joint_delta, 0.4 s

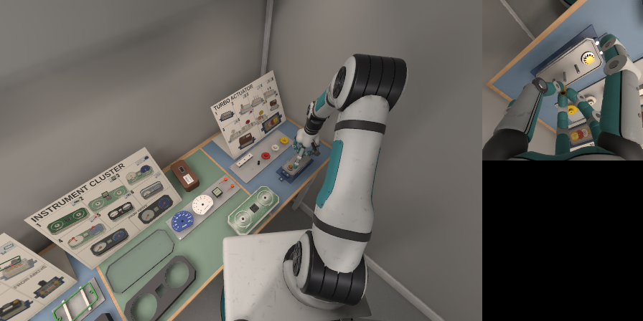R joints 18 44 99 0 36 -57, 582 -164 964, 0 0 -100, 78 63 0, 7, tips 0 -11 145, 89 -29 145, 7 9 146, -6 9 146, -89 -29 145. Torso joints 829. Camera 14 179 1763, 56 -5 -83, -9 -100 0

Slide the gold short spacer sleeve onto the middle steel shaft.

R500504506510492491493t500508495i500500500m495494496r506494495l500500500
